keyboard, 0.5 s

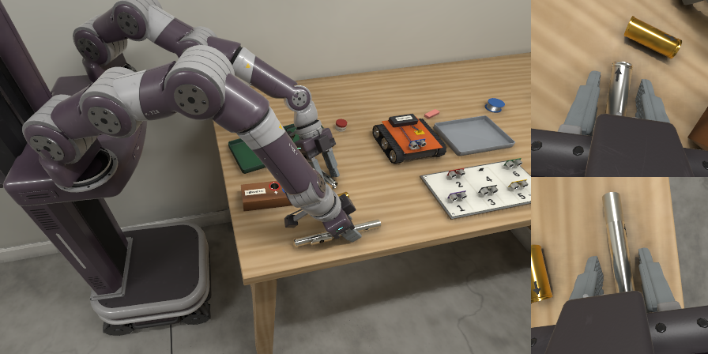R 201 667 453, 56 82 15, 26 0 -96, 41. L 169 665 617, 39 78 -49, -80 2 -60, 41. Camera 1505, 0 73 68, 100 0 0

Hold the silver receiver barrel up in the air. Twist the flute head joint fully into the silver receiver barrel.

R> x40 L> r1 s1 x40
